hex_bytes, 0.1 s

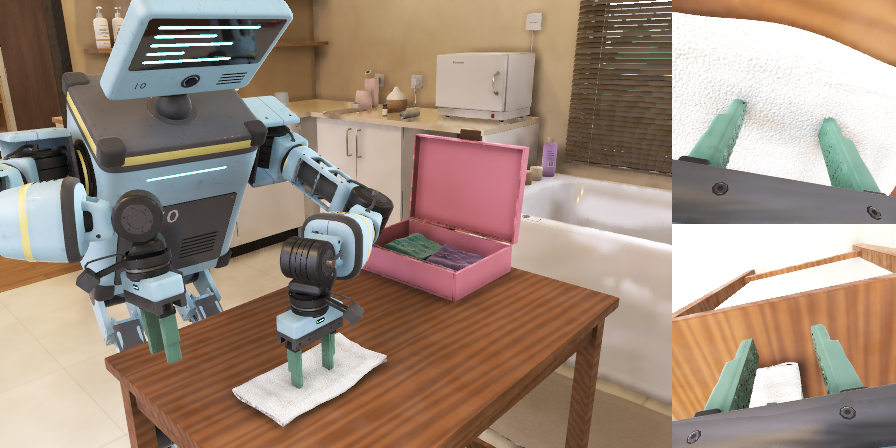R -272 440 756, 9 99 -10, -68 13 72, 47. L -55 546 851, 0 100 1, -70 0 -72, 62. Base. Camera 1287, -1 31 95, 100 3 0

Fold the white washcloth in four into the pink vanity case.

80080080080080080093980080080E8008008006E6800800800
